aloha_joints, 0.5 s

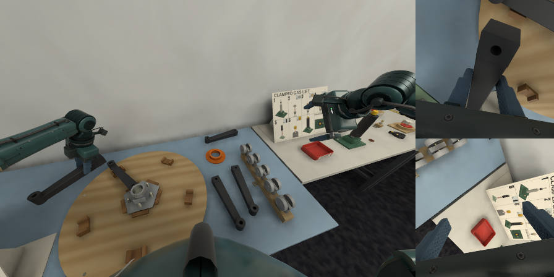R joints 126 78 -120 113 -104 61 -52, 512 -383 309, 62 0 -78, 78 0 62, 110. L joints 73 57 -80 77 65 -101 -12, 478 476 140, -18 36 -91, -52 -82 -22, 36. Torso joints 421. Base. Camera 114 -2 579, 77 -3 -64, -4 -100 0
[1.276, 1.000, -1.397, 1.340, 1.140, -1.757, -0.205, 0.33, 2.195, 1.370, -2.086, 1.969, -1.819, 1.060, -0.902, 1.00, 0.421, 0.000, 0.000, 0.000]

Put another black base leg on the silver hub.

[1.214, 1.088, -1.398, 1.634, 1.160, -1.758, -0.153, 0.25, 2.195, 1.370, -2.086, 1.968, -1.819, 1.059, -0.903, 1.00, 0.421, 0.000, 0.000, 0.000]
